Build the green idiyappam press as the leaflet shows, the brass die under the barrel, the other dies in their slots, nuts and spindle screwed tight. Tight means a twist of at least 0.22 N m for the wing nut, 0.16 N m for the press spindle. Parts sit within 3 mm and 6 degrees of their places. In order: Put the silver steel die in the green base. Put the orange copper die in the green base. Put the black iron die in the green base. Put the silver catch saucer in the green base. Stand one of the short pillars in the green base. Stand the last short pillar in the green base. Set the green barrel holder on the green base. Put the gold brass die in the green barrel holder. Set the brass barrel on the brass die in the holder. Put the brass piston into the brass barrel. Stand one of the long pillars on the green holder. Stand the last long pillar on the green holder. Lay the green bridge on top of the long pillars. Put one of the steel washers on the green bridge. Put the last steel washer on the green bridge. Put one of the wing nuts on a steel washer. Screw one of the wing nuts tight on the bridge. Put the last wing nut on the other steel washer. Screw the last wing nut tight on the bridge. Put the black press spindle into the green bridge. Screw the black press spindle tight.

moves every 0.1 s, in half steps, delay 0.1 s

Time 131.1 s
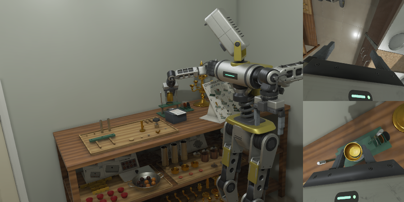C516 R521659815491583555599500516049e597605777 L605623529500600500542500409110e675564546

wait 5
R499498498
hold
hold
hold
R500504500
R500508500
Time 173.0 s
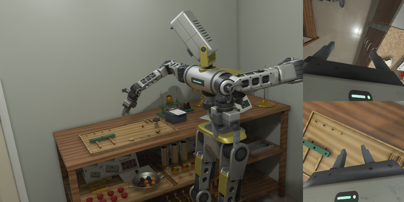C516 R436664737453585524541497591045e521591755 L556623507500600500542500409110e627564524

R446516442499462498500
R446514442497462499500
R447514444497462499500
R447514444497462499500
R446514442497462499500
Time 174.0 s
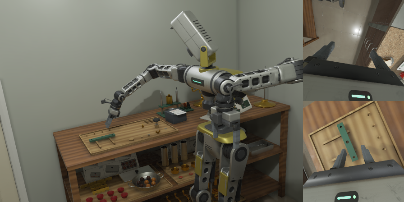C516 R407672707451586486472500596045e493593740 L556623507500600500542500409110e627564524

R466524461499472498500
R479526477500484500500
R492518493500492500500
R498506496
hold
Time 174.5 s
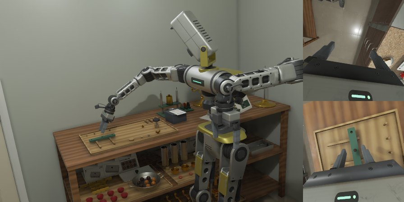C516 R401677701455587479458500591045e487595733 L556623507500600500542500409110e627564524

hold
R501520502
R499540503
R499542503
R501534502
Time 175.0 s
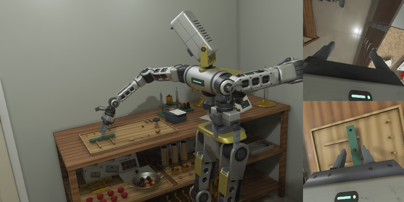C516 R401683701455587479458500591045e485598731 L556623507500600500542500409110e627564524

R501528502
R500524500
R500514500
hold
hold
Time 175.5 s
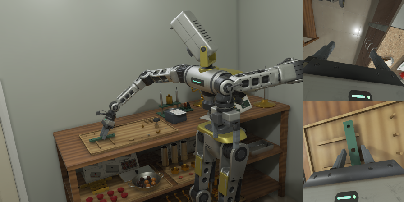C516 R401688701455587479458500591045e484600730 L556623507500600500542500409110e627564524

R500500500500502500471
hold
R499500498500500500500
hold
R499496498
R499474498
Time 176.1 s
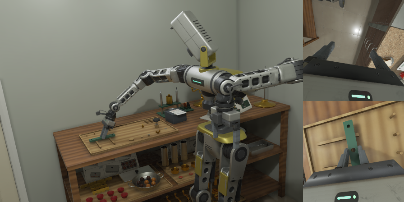C516 R401688701455587480459500591028e484600730 L556623507500600500542500409110e627564524

R498450501
R499442503
R501450502
R500470500
R499486498
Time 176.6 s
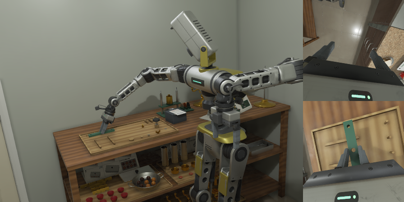C516 R401677702455587480459500591028e487596733 L556623507500600500542500409110e627564524

hold
hold
R520484521
R541468544
R557454563
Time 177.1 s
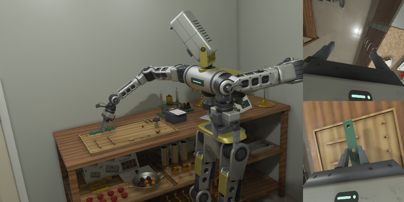C516 R405674706455587480459500591028e492594738 L556623507500600500542500409110e626564524

R564448568
R566448572
R567448574
R570450574
R570454574e595504532
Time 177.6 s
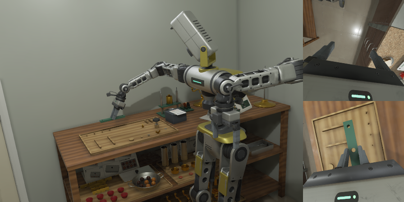C516 R423661725455587480459500591028e515591752 L556623507500600500542500409110e626564524

R571458576
R571464578
R572468580
R572472580e582508507
R575474581e578508503
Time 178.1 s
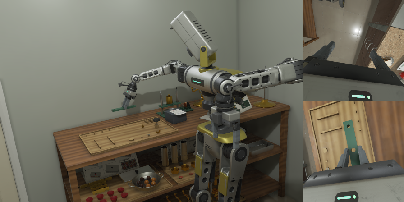C516 R442652746455587480459500591028e538593757 L556623507500600500542500409110e627564524

R573474582e573506498
R573474582e567506495
R572472580e557508493
R572474580e550506492
R573474582e541504492
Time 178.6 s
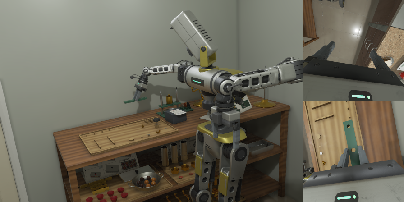C516 R461645767455587479459500591028e555595756 L556623507500600500542500409110e627564524

R573474582
R572474580
R574476579
R572474580
R572474580
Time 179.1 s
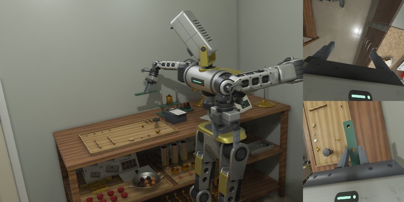C516 R481639789455587479459500591028e562593754 L556623507500600500542500409110e627564524

R568478575e497496499
R552490557e492500502
R531504534e492504502
R514506513
R504502503
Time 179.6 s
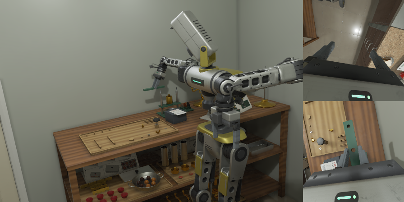C516 R493637801455587479459500591028e560593755 L556623507500600500542500409110e627564524

R500498500
hold
B498500500
B491500500
B478500500
B462500500
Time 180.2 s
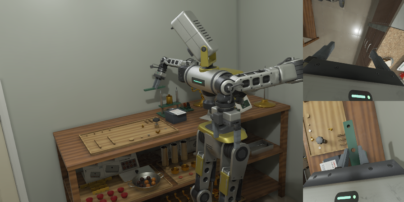C516 R496637803455587480459500591028e564593756 L559623508500600500542500409110e630564525

B450500499
B444500499
B444500499
B449500500
B459500500
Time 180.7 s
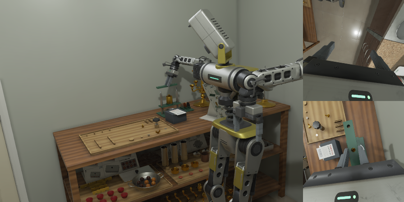C516 R523637815455587479459500591028e590593768 L585623520500600500541500409110e655564537

B473500500
B489500500
hold
hold
R480500488 B499500500
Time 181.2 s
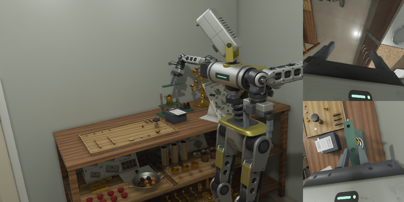C516 R528637818455587479459500591028e596593771 L591623523500600500541500409110e662564540

R465504480
R459508476
R465512480
R480514488
R495512498
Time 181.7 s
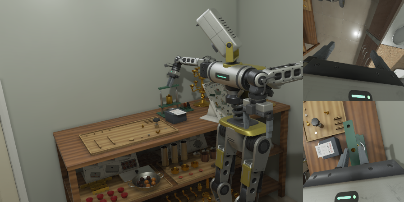C516 R520640813455587480459500591028e594594771 L592623523500600500541500409110e662564540

R503510501
R500508500
R500508500
R500508500
R502506499500500500500
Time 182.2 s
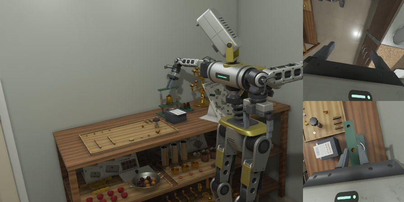C516 R520643814455587480459500591028e594595772 L592623523500600500541500409110e662564540

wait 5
R501496497
hold
hold
R502508499
R502520499
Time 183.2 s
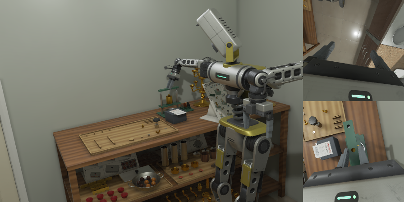C516 R520644813455587480458500591028e594596771 L592623523500600500541500409110e662564540

R502526499
R502522499
R501512497
R503508496
hold
